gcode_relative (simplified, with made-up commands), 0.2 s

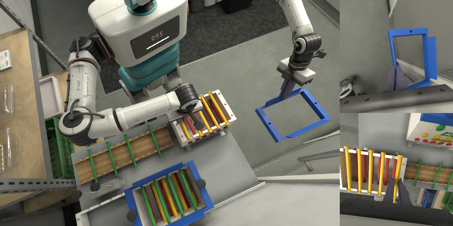R 394 -67 207, -9 0 -100, -20 -98 2, 12. L 567 399 178, 33 -7 -94, 92 -19 34, 5. Base. Camera 589 -220 912, -33 18 -93, 56 82 -4

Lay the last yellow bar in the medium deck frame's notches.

T1 G91 G1 X4.5 Y13.1 Z-10.4 A0.6 B0.0 C0.0 S0.5
T2 G91 G1 X0.0 Y0.0 Z0.0 A0.0 B0.0 C0.0 S0.0
